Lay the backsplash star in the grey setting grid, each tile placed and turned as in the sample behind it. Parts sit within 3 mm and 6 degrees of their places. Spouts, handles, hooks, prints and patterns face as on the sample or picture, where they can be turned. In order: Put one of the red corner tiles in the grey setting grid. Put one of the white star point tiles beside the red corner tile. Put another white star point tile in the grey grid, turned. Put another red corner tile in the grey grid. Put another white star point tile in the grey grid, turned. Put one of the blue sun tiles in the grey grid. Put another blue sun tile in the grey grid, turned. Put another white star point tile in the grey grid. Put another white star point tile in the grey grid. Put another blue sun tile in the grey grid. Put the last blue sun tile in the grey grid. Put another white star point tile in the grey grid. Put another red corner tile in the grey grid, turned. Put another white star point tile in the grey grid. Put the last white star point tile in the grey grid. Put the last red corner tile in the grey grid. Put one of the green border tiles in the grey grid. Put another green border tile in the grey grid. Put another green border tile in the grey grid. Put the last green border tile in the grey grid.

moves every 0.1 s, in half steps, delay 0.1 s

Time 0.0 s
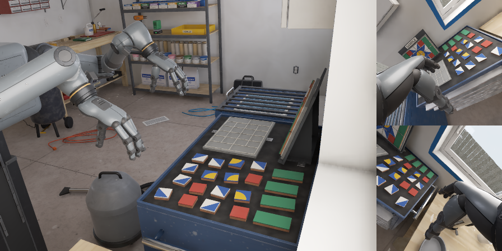C525 R448595427500600500592500461096t517487622i529606624m506607625r482607621e361564376 L473592522500600499408500539096t517513622i529394623m506393625r482393621e399585595

hold
B500500504
B499500515
B498500530
L499500504 B497500545
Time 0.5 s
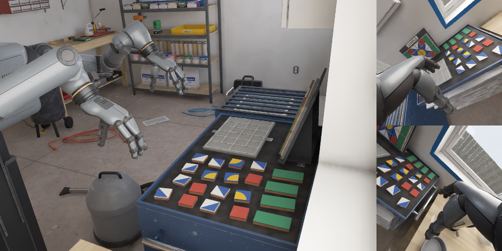C525 R450595429500600500593500464096t517487622i529606624m506607625r482607621e363564376 L472592525500600500407500536096t517513622i529394623m506393625r482393621e398585596

R501498508 L499500508 B496500556
B496500565
R499498504 L499500504 B496500570
B495500573
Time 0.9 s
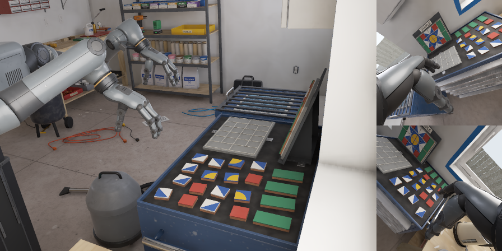C525 R458594455500600500598500481096t517487622i529606624m506607625r482607621e380564385 L463593553500600499402500519096t517513622i529394623m506393625r482393621e379585608

B495500572
B495500568
B496500561
B497500552
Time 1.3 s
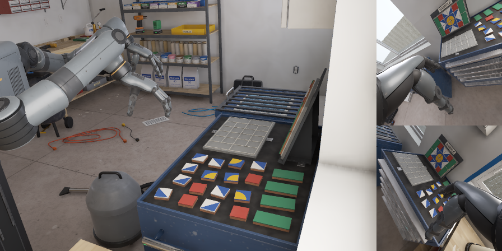C525 R461594485500600500600500502096t517487622i529606624m506607625r482607621e400564401 L445593582500600499400500498096t517513622i529394623m506393625r482393621e351585618

B498500540
R501502496 L501500496 B498500526
R501502494 L501498494 B499500511
R501500492 L503498493 B505500503
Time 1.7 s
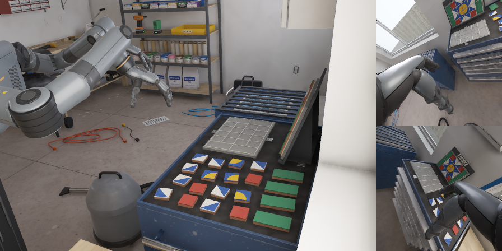C525 R460595501500600500599500513096t517487622i529606624m506607625r482607621e411564413 L434593596500600499401500487096t517513622i529394623m506393625r482393621e334585621

B515500504
L506502499 B528500510
R511506504 B540501516
B549501520
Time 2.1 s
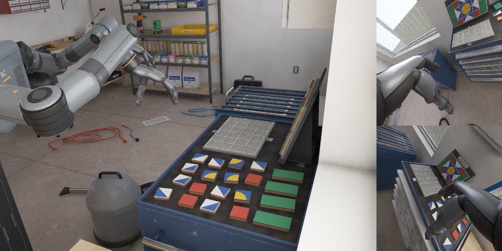C525 R468594504501600500599499515096t517487622i529606624m506607625r482607621e418564415 L439592598501600499401501485096t517513622i529394623m506393625r482393621e338585622

B555501522
B558501522
R498498500 B559501523
L496498501 B556501522
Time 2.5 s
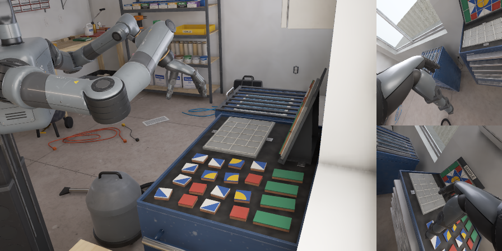C525 R493595519500600500598500522096t517487622i529606624m506607625r482607621e447564425 L457593611500600499402500478096t517513622i529394623m506393625r482393621e353585627

B550501520
R498500500 L498500500 B542501517
B532500512
B519500506
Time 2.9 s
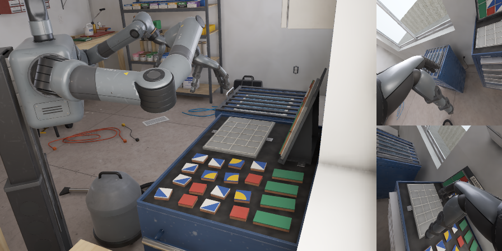C525 R512595533500600500596500528096t517487622i529606623m506607625r482607621e473564438 L472593623500600499404499472096t517513622i529394623m506393625r482393621e366585633

B507500502
B502500495
B502500483
B505500469
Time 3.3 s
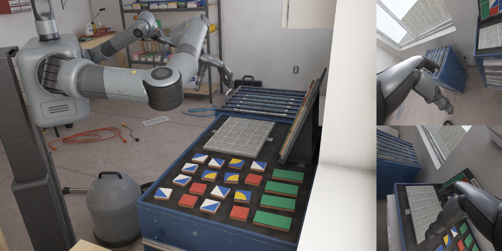C525 R514594533500600500596500527096t517487622i529606623m506607625r482607621e479564440 L474592623500600499404500473096t517513622i529394623m506393625r482393621e371585634

R508504497 L510504499 B507500457
B509500447
L505500495 B511500439
B512499433
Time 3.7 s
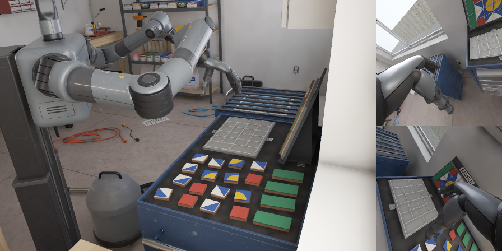C525 R521595514500600500599500514096t517487622i529606623m506607625r482607621e472564428 L493593609500600499401500486096t517513622i529394623m506393625r482393621e389585634

R495498497 L497496496 B512499428
B513499424
B514499423
B514499422
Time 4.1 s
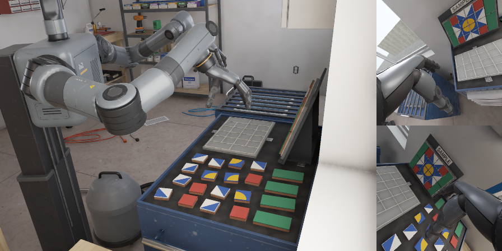C525 R523594482500600500600500492096t517487622i529606623m506607625r482607621e458564409 L518592581500600499400500508096t517513622i529394623m506393625r482393621e421585629

B513499424
B512499428
B511499435
B510499442
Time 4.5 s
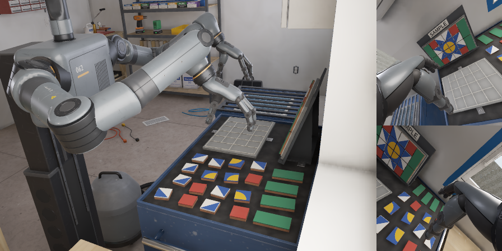C525 R520595450500600500595500469096t517487622i529606623m506607625r482607621e439564393 L536593547499600499405500530096t517513622i529394623m506393625r482393621e453585616

L498500502 B509499451
B507500462
R501498504 L499500504 B505500473
R501498504 B503500484
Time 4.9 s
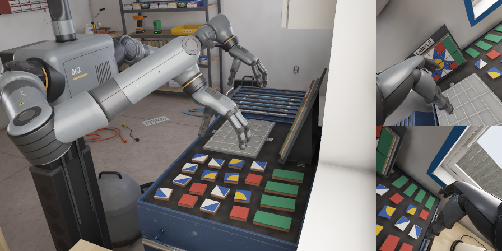C525 R514595430500600500590500456096t517487622i529606623m506607625r482607621e424564385 L544593524499600500410500544096t517513622i529394623m506393625r482393621e473585603

R501498506 L497498507
hold
hold
hold
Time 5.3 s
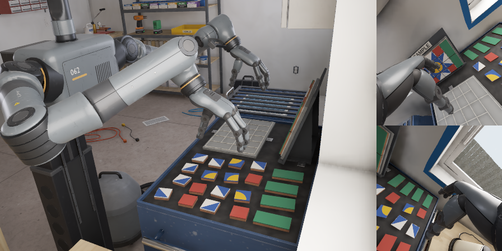C525 R513594429500600500589500455096t517487622i529606623m506607625r482607621e422564384 L544592522500600499411500545096t517513622i529394623m506393625r482393621e476585600

hold
hold
L500500500
hold
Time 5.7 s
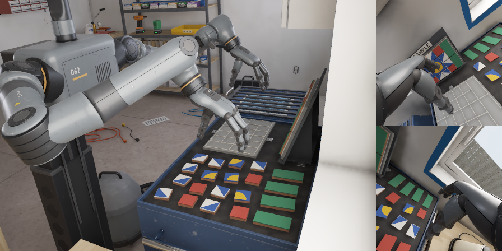C525 R513595429500600500589500455096t517487622i529606623m506607625r482607621e422564384 L544592522499600499411500545096t517513622i529394623m506393625r482393621e476585600

hold
hold
hold
Lr500504501
Lr502523500
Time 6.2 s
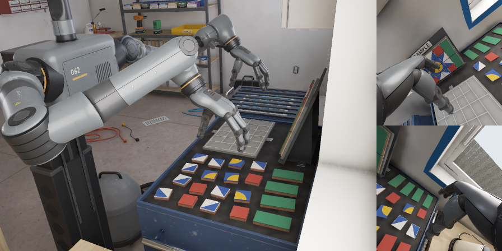C525 R513595429500600500589500455096t517487622i529606623m506607625r482607621e422564384 L544592522499600499411500545096t517513622i529394623m506393625r482393621e476585600

Lr505557482
Lr505560457
Lr503540451
hold
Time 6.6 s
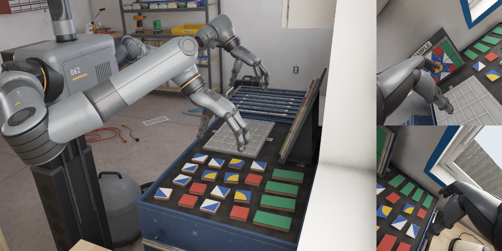C525 R513595429500600500589500455096t517487622i529606623m506607625r482607621e422564384 L544592522499600499411500545096t517513622i529394623m506393625r487455593e476585600

Lr500502487
Lr500501494
R493498497 L500502498500502500500t500496501i500503501m500504500r500500495
R478496487 L499506490500508500500t500491502i499509501m500509500
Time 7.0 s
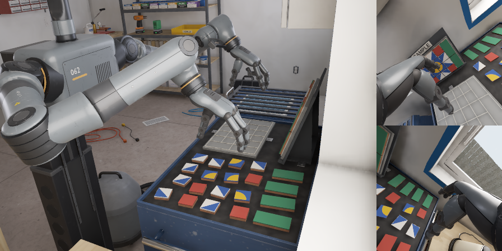C525 R513595429500600500589500455096t517487622i529606623m506607625r482607621e422564384 L544592522500600499411500545096t517513622i529394624m506393625r487461570e476585600

R457492472 L497514478500514500500t500489501i499511501m500512500r500499498
R435486455 L495520466500522500500t500488501i499512500m500512500
R419484445 L494526456500528500500t500489500i499510500m500512500
R415484442 L493530453500534498500t500493501i500503500m500503500r500500499
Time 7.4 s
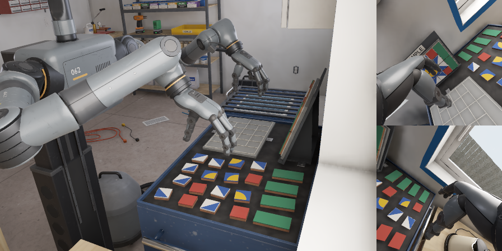C525 R502592421500600500589500455096t517487622i529606623m506607625r482607621e412562379 L544596516499600499418500557076t517500624i528408625m506407625r487460567e477586599

R415484442 L495534450500536498500t500499500m500501500r500500501
R415484444 L496536448500536500500t500499500i500500499m500501500r500500501
R415484444 L496536448498538500500t500486499i499508500m500509499r500500499
R415484442 L494536448498538500500t500502500i500501500m500501500r500500499
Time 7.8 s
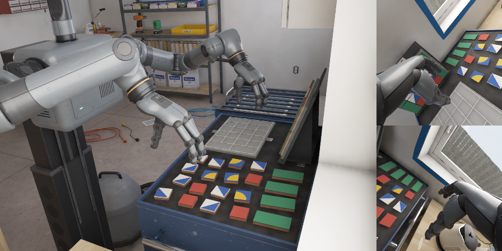C525 R483589409501600500589499455096t517487622i529606623m506607625r482607621e388555375 L543604505499600500436500577068t517495624i527411624m506411625r487460567e480588595

R417484443 L493534451500534500500t500501499i500501500m500501500
R426486452 L496528456500530498500t500505500r500500501
R438488461500500502500 L496526462500528498500
R438488461e428386600 L496528462498528500500
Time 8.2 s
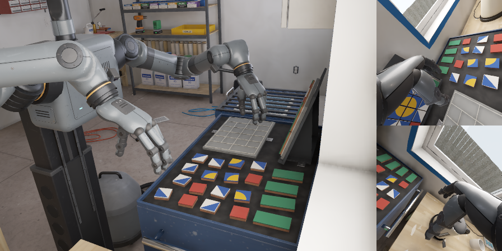C525 R466586397500600500589499455096t517487622i529606623m506607625r482607621e360535383 L541611494500600500458500591064t517494624i527413624m506413624r487460567e485591588

R428486450e427416606 L498532456498532500500
R427482446e432462585 L497534450500536500500
R439486454e445496555 L494534446500536500500
R459494470e466508527 L492534445500536500500
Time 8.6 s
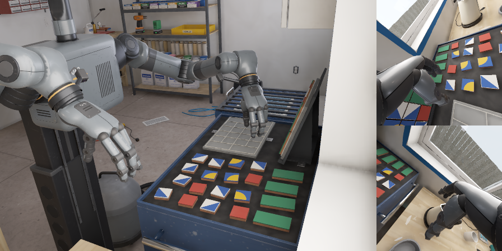C525 R451582387501600500589499455096t517487622i529606623m506607625r482607621e344517404 L541618484500600499483501598064t517494624i527413624m506413624r487460567e489593580

R482498486 L494536446500536500500
L498538448498538500500
L499538450498538500500
L495536450500536500500
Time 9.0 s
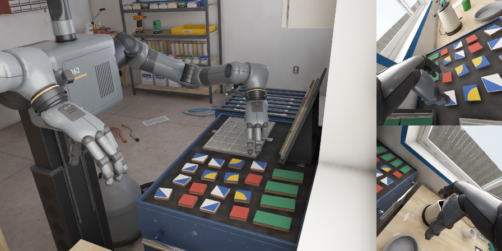C525 R447582384500600500589500455096t517487622i529606623m506607625r482607621e339518408 L540626472499600499511501599064t517494624i527413624m506413624r487460567e494595569

L493536451500536500500
L493534453498534498500
L496530458498530498500
L498526470500524500500
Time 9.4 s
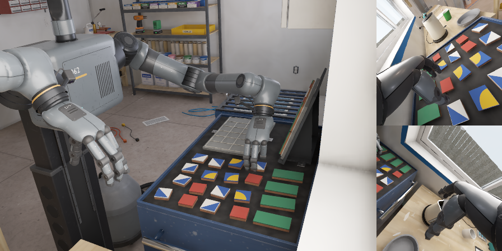C525 R447582384500600500589500455096t517487622i529606623m506607625r482607621e340518408 L538634462499600499537501593064t517494624i527413624m506413624r487460567e497595555

L500522484500516500500
L499514494500510500500
L500504498
hold
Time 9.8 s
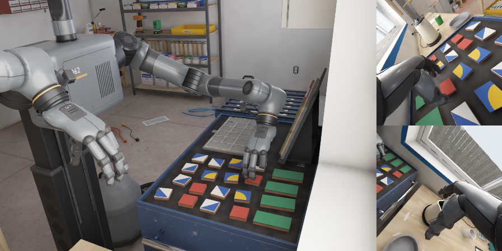C525 R447582384500600500589500455096t517487622i529606623m506607625r482607621e340518408 L538638458499600499548501588064t517494624i527413624m506413624r487460567e498594548

L498500500
hold
L500508500
L500522500
